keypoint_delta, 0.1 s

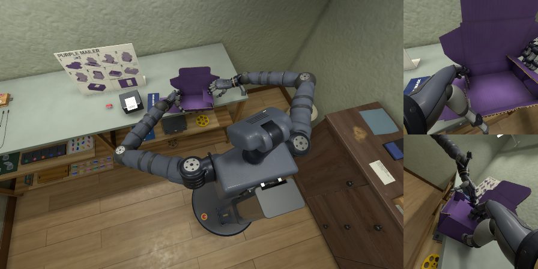R 95 928 737, -45 89 -3, -89 -45 -6, 45, tips 15 17 124, 21 76 125, 4 77 125, -12 77 121, -27 79 109. L -108 957 698, 54 82 19, 22 8 -97, 96, tips 20 31 112, 23 -114 119, 2 -116 119, -12 -113 119, -28 -109 99. Base. Camera 1810, 2 90 44, 100 -2 0

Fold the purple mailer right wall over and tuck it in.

R499501501497499500505503500i499500500m499499500l500501500 L498501504499501501500499501t496494504i498502501m502502501r500502501l500502501
